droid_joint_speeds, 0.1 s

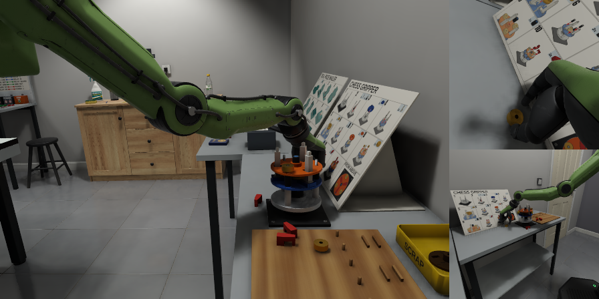R joints 41 -1 46 -50 -5, 701 -146 33, 0 -4 -100, 100 7 0, 20, tips 15 23 124, 15 71 125, 6 44 74, -10 40 66. Torso joints 765. Base. Camera 53 -676 352, 56 78 -27, 80 -59 -5

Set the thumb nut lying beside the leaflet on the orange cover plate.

[0.01, 0.00, -0.18, 0.16, 0.00, 0.79, 0.000, 0.000, 0.000, 0.000, 0.000, 0.000, 0.000, 0.000, 0.000, 0.000, 0.000, 0.000, 0.000, 0.000, 0.000, 0.00]
